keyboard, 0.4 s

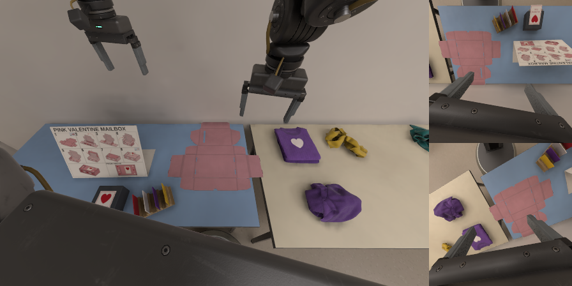R 138 268 308, 0 100 0, -97 0 23, 110. L -270 209 454, 0 100 0, -97 0 23, 110. Base. Camera 774, 0 79 61, 100 0 0

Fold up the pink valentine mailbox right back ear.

L> d1 B 0 0 9.3
